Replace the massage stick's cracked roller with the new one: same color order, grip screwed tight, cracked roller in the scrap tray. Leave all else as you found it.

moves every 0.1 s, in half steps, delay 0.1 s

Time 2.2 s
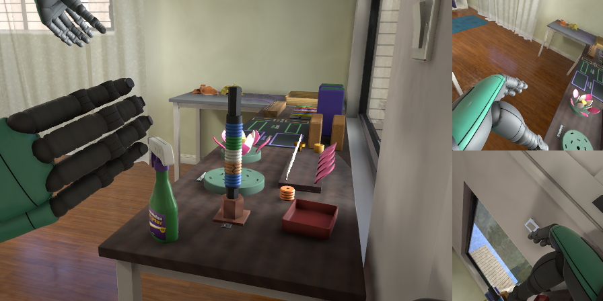C516 R468517328526487596586458471096t515488623i521606624m504606625r487607622l472604602e357528264 L427495464565568535556490418096t515512623i521394624m504394625r487393622l472396602e356422474

hold
Rm500498500
Ri498500500m500481499r500489501l500498501
Ri496500500m500456485r500458494l502476507
Ri495500500m502445462r502437467l506446496
Rm502459456r503449447l507439468
Ri498500500m502482469r502477457l505461455
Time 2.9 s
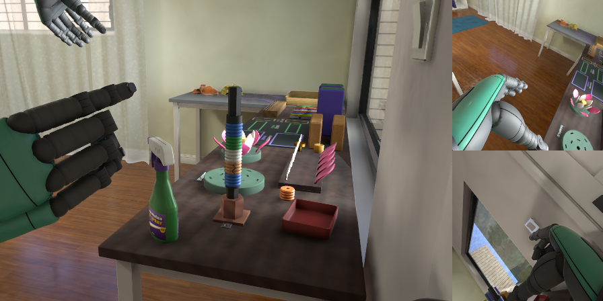C516 R468517328526487596586458471073t515488623i516605624m505548591r489543591l477550598e357528264 L427495464565568535556490418096t515512623i521394624m504394625r487393622l472396602e356422474

Rl501489465
Rm500499494r500500496l500501484
Rm500500495r500500498l500501494
Rr500501495l501500497
Rr500500498 Li501500500r500511501l500502501
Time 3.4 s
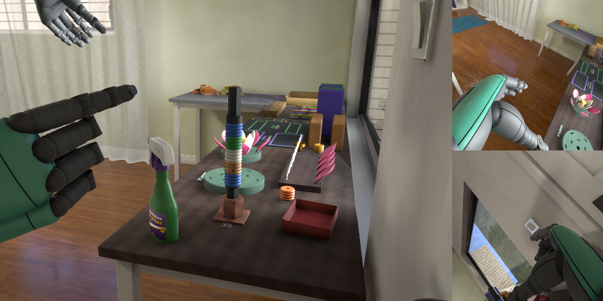C516 R468517328526487596586458471072t515488623i516605624m506544575r490540569l479539561e357528264 L427495464565568535556490418096t515512623i521394624m504394625r487393622l472396602e356422474

Rr500500498 Li502500500m501500500r500542494l502524507
Rr500500499 Li502500500m502500500r502563467l506554496
Lr503551448l507561468
Ll505539455
Ll501511465
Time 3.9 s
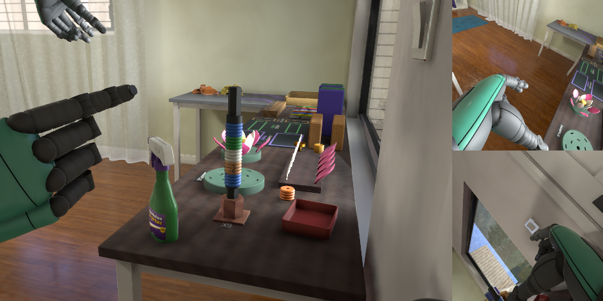C516 R468517328526487596586458471072t515488623i516605624m506544574r490540567l479539560e357528264 L427495464565568535556490418096t515512623i523394624m506394625r490460575l479462577e356422474

Ll500499484
Lr500499495l500499494
R500506500 L500506500l501500497
R500520500e505508488 L502518499e504516500
R501538502e510520481 L503536501r500500499e504536502
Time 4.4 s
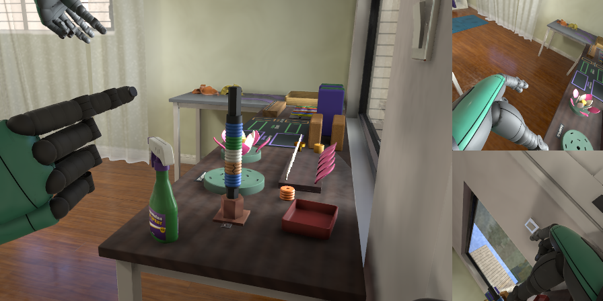C516 R468518328526487596586457471072t515488623i516605624m506544574r490540567l479539560e357528263 L427496464565568535556490418096t515512623i523394624m506394625r490460567l479461560e357423473

R503554501499500503500e510532478 L504554500499500503500e509552504
R503556501e511536482 L510572501500500507500e527554503
R500552500e508536486 L513576502500500507500e535554501
R500544500e507538489 L512570500500500507500e532554500
R500540500e507538489 L510568501500500507500e529554502
